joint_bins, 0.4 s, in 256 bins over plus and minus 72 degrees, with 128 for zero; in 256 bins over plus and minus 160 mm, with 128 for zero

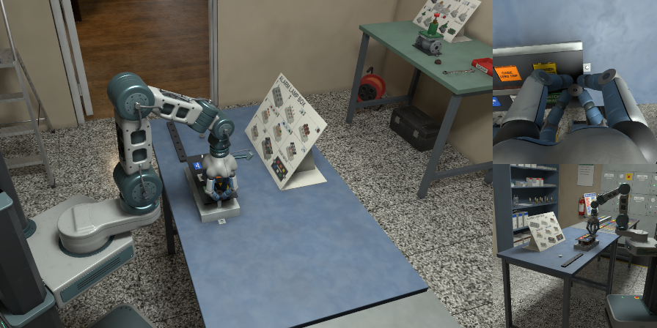R joints 26 -8 -5 134 -1 51 151, 458 -151 108, 1 1 -100, -98 -19 -1, 19, tips 0 -18 157, 19 0 157, 0 20 157, -20 0 157. Torso joints 594. Base. Camera -320 -921 1045, 61 52 -60, 67 -75 3

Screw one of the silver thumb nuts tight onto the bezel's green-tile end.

130 125 128 128 128 128 114 45 128 120 130 137 127 131 129 140 132 117 127 132 128 128 128 128
